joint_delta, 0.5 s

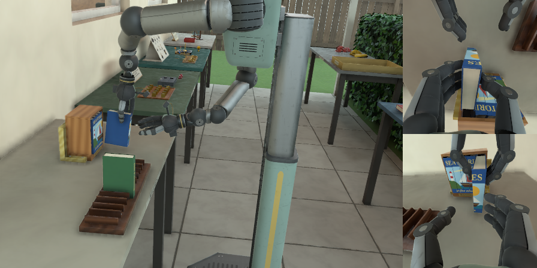R joints -9 26 -63 99 51 -6 107, 441 -64 107, 94 20 -26, 21 -98 -1, 56, tips 0 -37 145, 23 36 147, 0 36 147, -23 36 147. L joints 82 -6 -110 68 -68 -7 77, 530 -75 147, 10 1 -99, -4 100 0, 22, tips 0 21 145, 23 -18 146, 0 -18 147, -23 -18 147. Torso joints 922. Base. Camera 62 1460 682, 8 -93 -35, -99 -11 6

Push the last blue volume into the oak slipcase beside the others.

R520475508463484499509501t500500500i500500501m500500500r500500500 L500507503477511518471485t500471487i500517493m500516493r500518493
